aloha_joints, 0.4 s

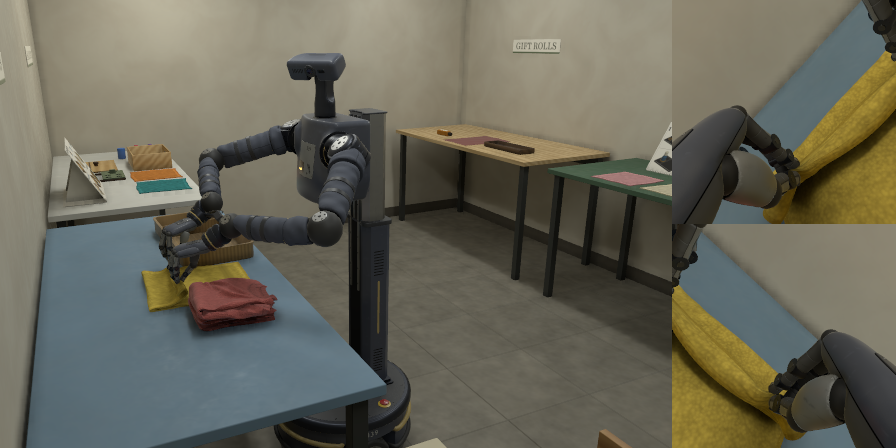R joints 74 26 -101 102 13 -63 90, 589 -14 70, 31 7 -95, 92 20 32, 0, tips 15 38 124, 22 51 126, 2 49 124, -13 47 121, -28 49 110. L joints 52 49 -73 108 15 -49 58, 596 164 69, 33 -3 -94, -90 29 -32, 0, tips 16 -38 124, 22 -52 126, 8 -49 125, -13 -47 122, -28 -49 110. Torso joints 693. Base. Camera 836 1815 724, -39 -87 -30, -91 42 -1
[0.902, 0.851, -1.271, 1.877, 0.266, -0.853, 1.014, 0.00, 0.016, -0.038, 0.124, 0.022, -0.052, 0.126, 0.008, -0.049, 0.125, -0.013, -0.047, 0.122, -0.028, -0.049, 0.110, 1.283, 0.462, -1.762, 1.779, 0.220, -1.097, 1.565, 0.00, 0.015, 0.038, 0.124, 0.022, 0.051, 0.126, 0.002, 0.049, 0.124, -0.013, 0.047, 0.121, -0.028, 0.049, 0.110, 0.693, 0.000, 0.000, 0.000]

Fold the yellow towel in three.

[0.759, 0.869, -1.251, 1.915, 0.054, -0.818, 1.124, 0.00, 0.020, -0.076, 0.103, 0.019, -0.027, 0.114, 0.005, -0.040, 0.119, -0.013, -0.048, 0.122, -0.028, -0.049, 0.110, 1.195, 0.462, -1.807, 1.814, 0.039, -1.145, 1.664, 0.00, 0.021, 0.076, 0.104, 0.018, 0.026, 0.113, 0.005, 0.041, 0.120, -0.013, 0.048, 0.122, -0.028, 0.050, 0.110, 0.694, 0.000, 0.000, 0.000]
